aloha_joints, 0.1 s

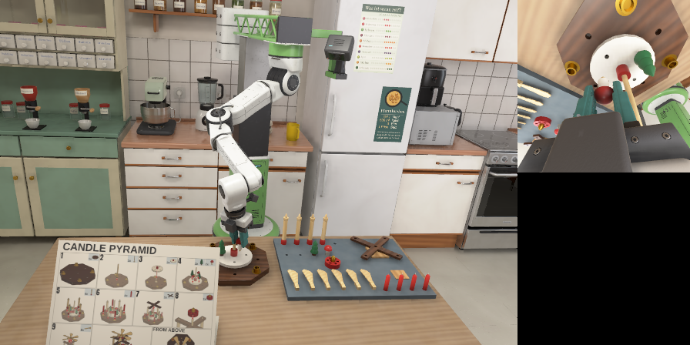R joints 67 70 -103 75 87 -81 58, 781 -289 127, -17 20 -96, -75 -66 0, 28. Torso joints 597. Base. Camera 1909 -623 834, -88 30 -36, 30 95 6
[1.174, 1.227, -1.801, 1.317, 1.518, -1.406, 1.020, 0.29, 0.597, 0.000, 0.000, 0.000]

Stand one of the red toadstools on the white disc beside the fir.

[1.142, 1.193, -1.803, 1.201, 1.508, -1.384, 0.931, 0.02, 0.597, 0.000, 0.000, 0.000]
